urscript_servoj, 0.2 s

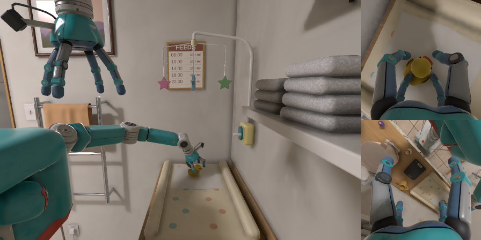R joints 135 29 -63 68 132 -115 -5, 291 9 1430, 0 0 -100, 0 100 0, 126, tips 0 -73 123, 72 0 123, 0 72 123, -72 0 123. L joints 50 72 -60 49 -106 49 -23, 549 716 952, 39 35 -85, 89 -36 26, 63, tips 0 39 123, 35 0 123, 0 -38 123, -38 0 123. Torso joints 522. Camera 489 -353 1440, -4 98 -19, 100 4 -1
servoj([2.3643, 0.5026, -1.0996, 1.1847, 2.3038, -2.0126, -0.0857]) # right
rq_move(0) # right
set_thumb([0.000, -0.073, 0.123]) # right
set_index([0.072, 0.000, 0.123]) # right
set_middle([0.000, 0.072, 0.123]) # right
set_ring([-0.072, 0.000, 0.123]) # right
servoj([0.8746, 1.2519, -1.0496, 0.8533, -1.8422, 0.8510, -0.4061]) # left
rq_move(127) # left
set_thumb([0.000, 0.039, 0.123]) # left
set_index([0.035, 0.000, 0.123]) # left
set_middle([0.000, -0.038, 0.123]) # left
set_ring([-0.038, 0.000, 0.123]) # left
set_torso([0.522])

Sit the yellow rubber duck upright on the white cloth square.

rq_move(125) # left
set_index([0.040, 0.000, 0.123]) # left
